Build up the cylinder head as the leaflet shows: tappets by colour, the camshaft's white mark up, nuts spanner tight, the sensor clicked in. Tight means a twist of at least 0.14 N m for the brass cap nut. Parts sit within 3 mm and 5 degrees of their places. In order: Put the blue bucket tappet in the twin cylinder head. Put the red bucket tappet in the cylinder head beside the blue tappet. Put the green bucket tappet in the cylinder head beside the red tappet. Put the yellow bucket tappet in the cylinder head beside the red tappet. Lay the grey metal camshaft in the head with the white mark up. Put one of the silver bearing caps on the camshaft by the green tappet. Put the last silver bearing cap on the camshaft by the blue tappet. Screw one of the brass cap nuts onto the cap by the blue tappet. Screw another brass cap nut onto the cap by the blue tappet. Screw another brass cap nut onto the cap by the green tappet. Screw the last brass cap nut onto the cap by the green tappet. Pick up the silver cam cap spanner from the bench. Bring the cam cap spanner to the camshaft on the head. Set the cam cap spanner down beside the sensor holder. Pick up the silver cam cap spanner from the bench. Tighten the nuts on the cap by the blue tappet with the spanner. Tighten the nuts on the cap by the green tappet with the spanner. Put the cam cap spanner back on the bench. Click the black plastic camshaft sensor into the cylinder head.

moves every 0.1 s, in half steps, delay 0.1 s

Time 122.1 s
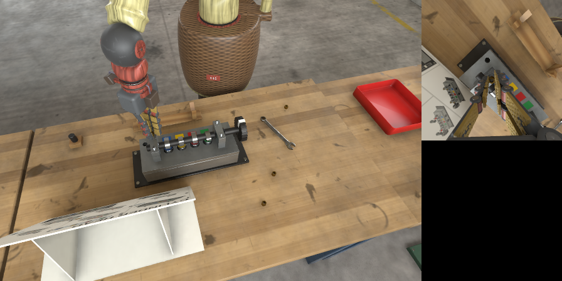C554 R456641359500600500553500585012e483503435

R499498502498628499500
R500498504498628499500
R500498504498628499500
R500498504499628497500
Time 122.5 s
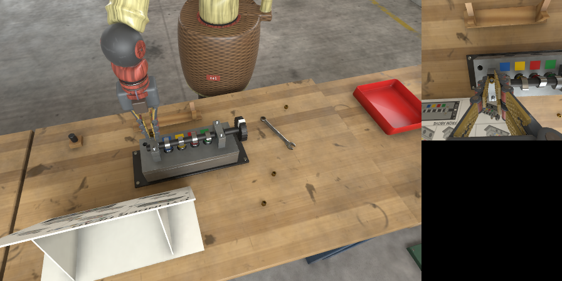C554 R455641359500600500599500512012e483503435

R500498504499628497500
R503498503499630497500
R503498503498630499500
R503498503498628499500
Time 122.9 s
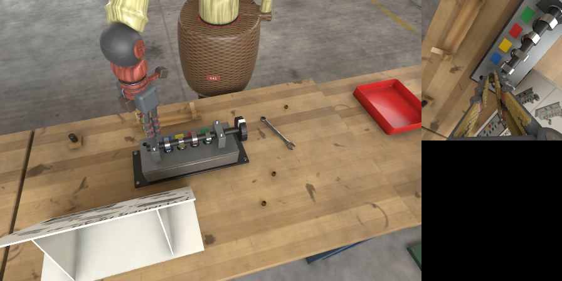C554 R455641359500600500571500430012e482503435

R503498503499628497500
R503498503499628497500
R503498503499628497500
R504498502498628499500
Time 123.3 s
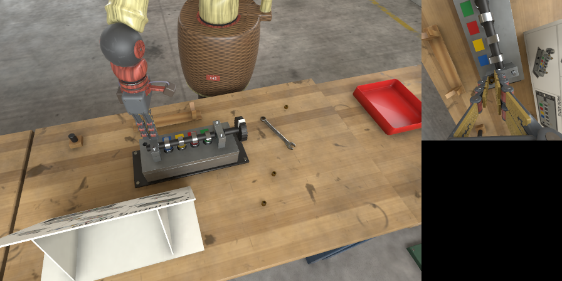C554 R455641360500600500490500401012e482503435

R504498502498628499500
R504498502498628499500
R504498502498630499500
R504498502498620499500
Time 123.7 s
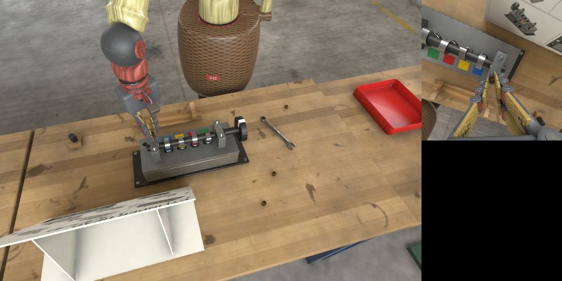C554 R455641360500600500416500446012e483503435

R502498501498604499500
R502498501498574499510
R502496501498538499507
hold
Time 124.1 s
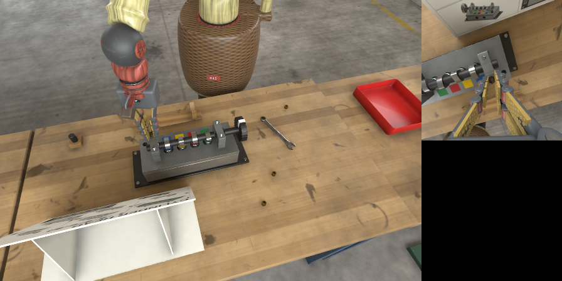C554 R455641360500600500400500507012e483503435

hold
hold
hold
R501496503500472500500
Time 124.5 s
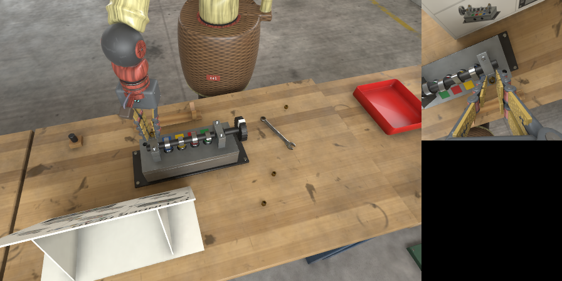C554 R456641359500600500400500509019e483503435

R501498503500426500500
R501498503500388500500
R499498502502374501500
R499496502501370503500
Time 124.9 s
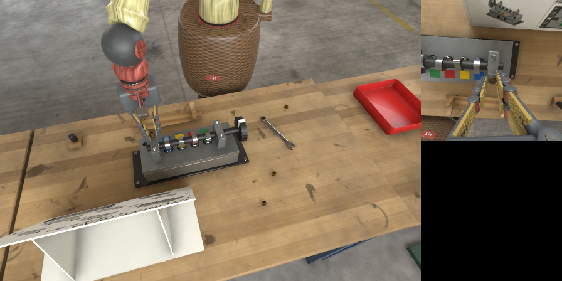C554 R456641360500600500410500456019e483503435

R499496502499370502500
R501496503500372500500
R501496503502372501500
R499496502502372501500
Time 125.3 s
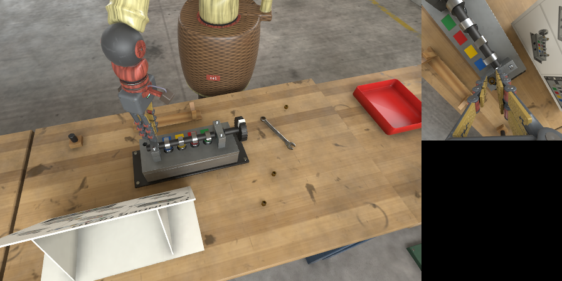C554 R456641360500600500479500402019e483503435

R499496502500372500500
R499496502500372500500
R501498503499372502500
R501498503501370503500
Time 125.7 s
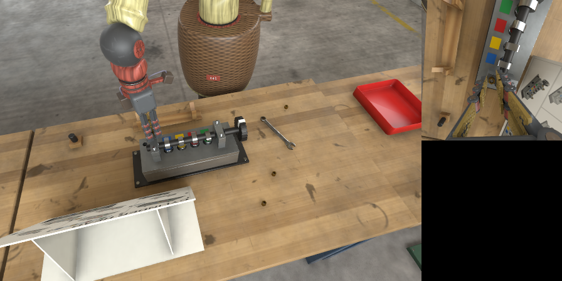C554 R455641360500600500563500422019e482503435

R501496503501370503500
R500496500502372501500
R499496502500372500500
R499498502500372500500
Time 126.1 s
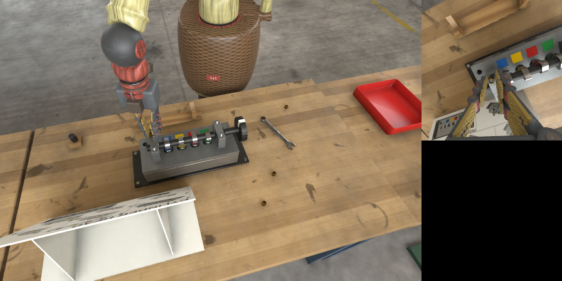C554 R456641359500600500600500501019e483503435

R499496502499372502500
R502496501501372503500
R502496501501372503500
R502498501502372501500
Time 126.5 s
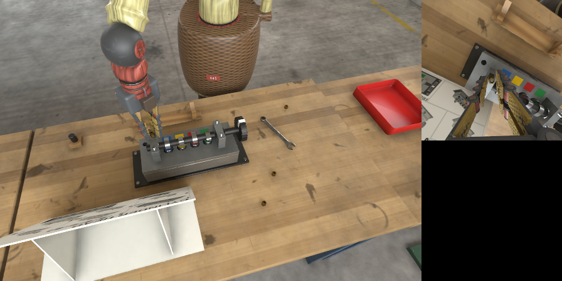C554 R456641359500600500553500585019e483503435

R501498503500370500500
R499496502500380500500
R499496502500396500500
R501496503500426500481
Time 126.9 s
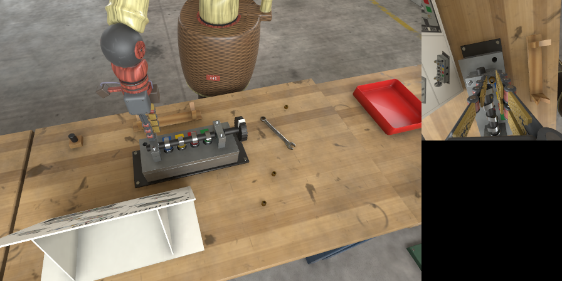C554 R456641359500600500481500598019e483503435

R501498503500462500500
hold
hold
hold
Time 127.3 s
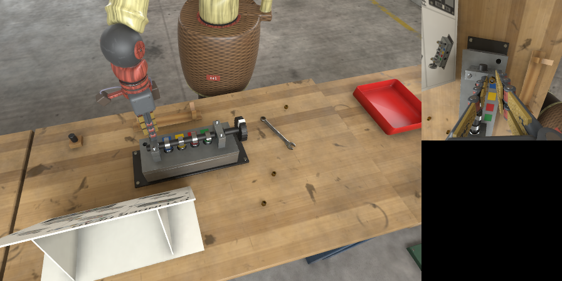C554 R456641359500600500457500590015e482503435

hold
hold
hold
hold
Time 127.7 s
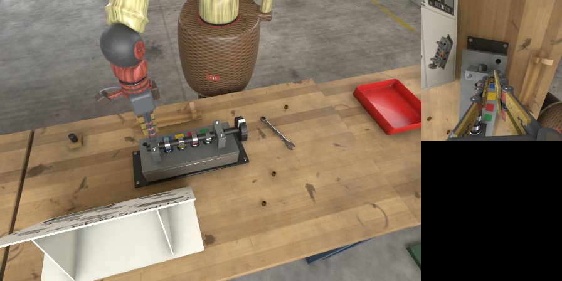C554 R455641360500600500457500590012e482503435

hold
R502496501498550499500
R502496501498600499500
R502496501498628499500
R501496503498628499500
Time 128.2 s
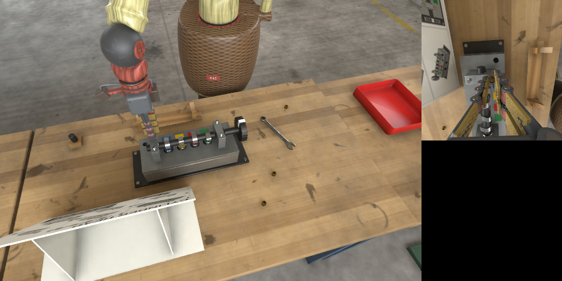C554 R456641359500600500488500599012e482503435

R501496503498628499500
R501496503498628499500
R501496503499630497500
R501496503499630497500
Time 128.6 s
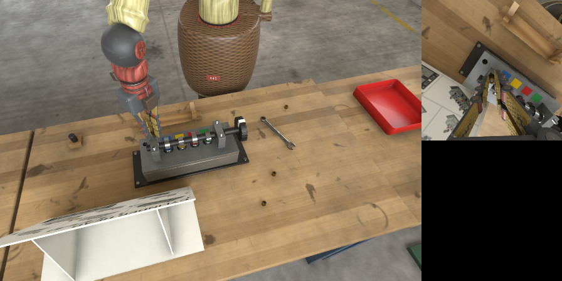C554 R455641359500600500570500571012e483503435

R501496503499628497500
R501496503500628500500
R501496503498628499500
R501496503499628497500
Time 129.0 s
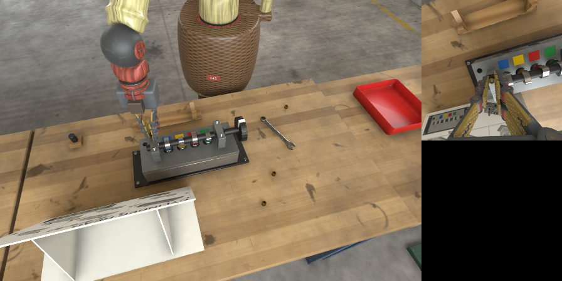C554 R455641359500600500599500490012e483503435

R503496503499628497500
R503496503499630497500
R503496503498630499500
R503496503498628499500
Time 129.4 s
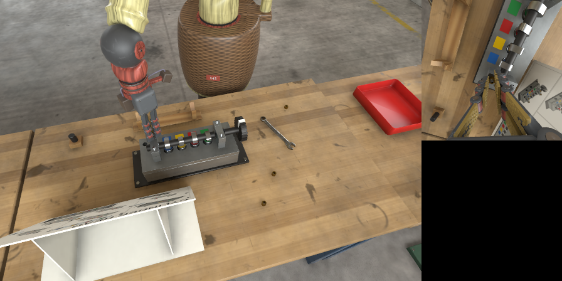C554 R455641359500600500554500416012e483503435

R503496503498628499500
R503496503499628497500
R504496502499628497500
R504496502498628499500
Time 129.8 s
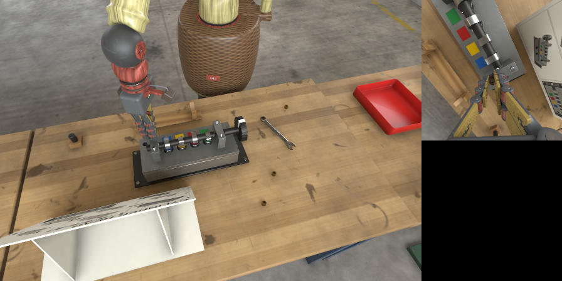C554 R455641360500600500468500405012e483503435

R504496502498630499500
R504496502498626499500
R502496501498612499500
R502496501498592499510
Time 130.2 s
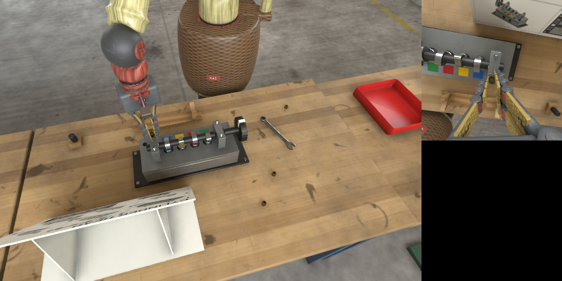C554 R455641360500600500406500466012e483503435

R502496501498556499507
hold
hold
hold
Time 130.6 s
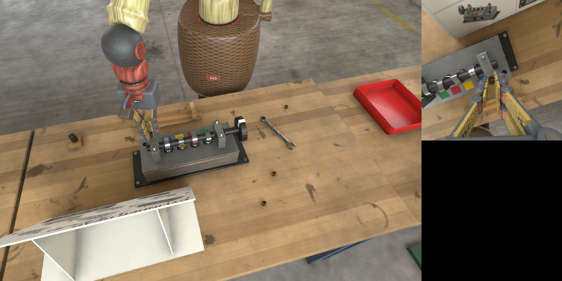C554 R456641360500600500400500509011e483503435

R501496503500500500500
R501496503500492500500
R501496503500450500500
R499496502500404500500
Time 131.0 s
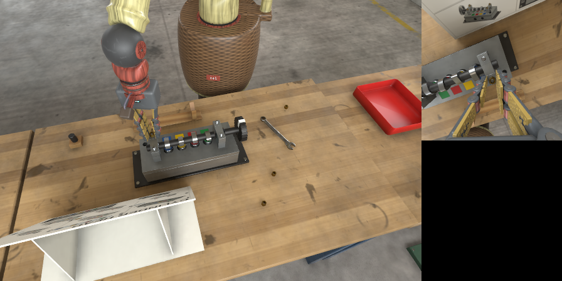C554 R456641359500600500400500507019e483503435

R498498504502378501500
R499498502502372501500
R501496503500370500500
R501496503499372502500
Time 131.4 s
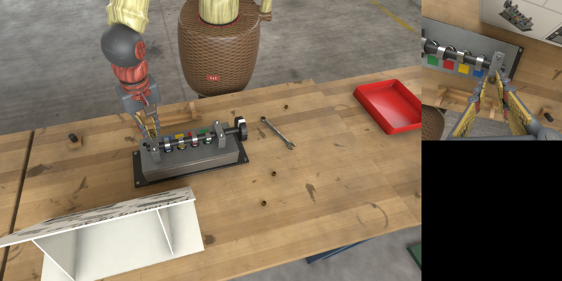C554 R456641360500600500423500437019e483503435

R500496504499372502500
R501496503502372501500
R499496502502372501500
R499498502500372500500
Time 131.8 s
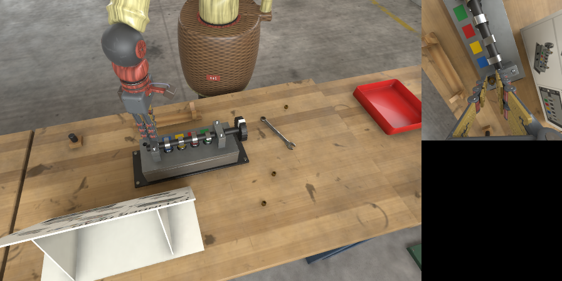C554 R456641360500600500501500400019e483503435

R499498502500370500500
R499496502499370502500
R500496500499372502500
R501496503501372503500
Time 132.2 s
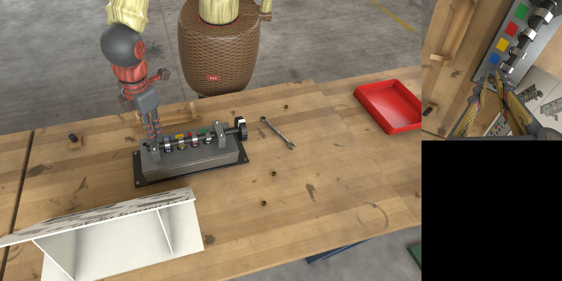C554 R455641360500600500579500439019e482503435

R501498503502372501500
R501498503502372501500
R500496500500372500500
R500496500499376502500
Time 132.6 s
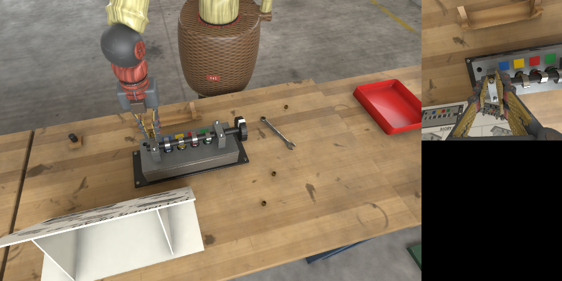C554 R455641360500600500594500534019e482503435

R499496502499404502500
R501498503500438500481
R501496503500470500500
hold
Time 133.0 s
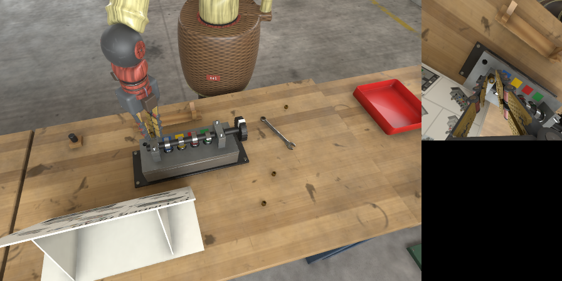C554 R455641359500600500561500579019e482503435

hold
hold
hold
R501496503500508500500
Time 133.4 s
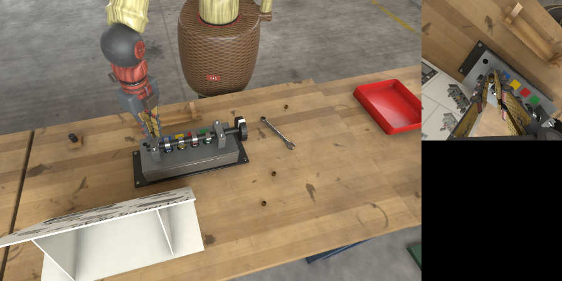C554 R455641359500600500557500582012e482503435

R501496503500550500500
R501496503500596500500
R501496503498622499500
R501496503498626499500
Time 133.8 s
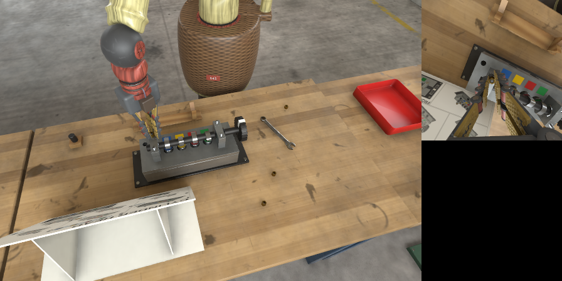C554 R455641359500600500581500559011e483503435

R501496503499628497500
R501496503499628497500
R503496503499630497500
R503496503498630499500
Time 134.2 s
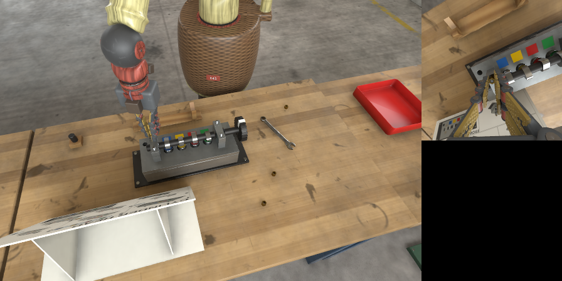C554 R455641360500600500597500475011e483503435

R503496503498628499500
R504496502499628497500
R504496502499628497500
R502496501498628499500
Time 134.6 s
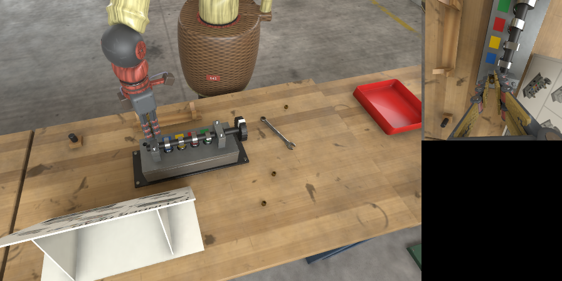C554 R455641360499600500541500409011e483503435

R502496501498628499500
R502496501498630499500
R502496501498630499500
R502496501496620498500
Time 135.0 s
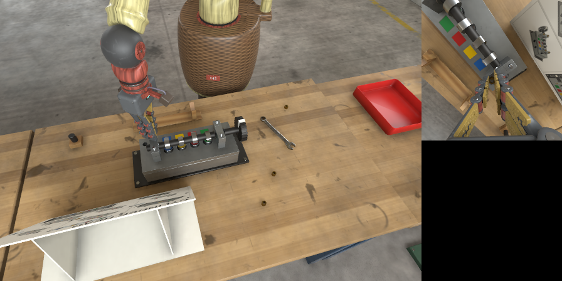C554 R455641360500600501454501411011e483503435

R502496501498582499500
R502496501498542499500
hold
hold
